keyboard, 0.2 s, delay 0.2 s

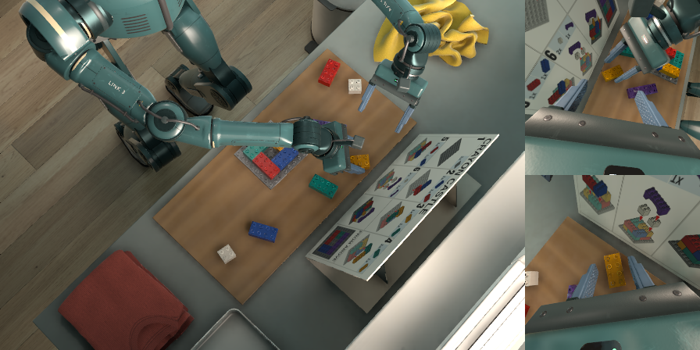R 198 1656 590, 61 79 4, 7 0 -100, 54. L 245 1563 656, -34 78 -52, -84 0 54, 86. Base. Camera 1711, -2 95 31, 100 2 0

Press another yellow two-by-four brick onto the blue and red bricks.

R> f8 x33
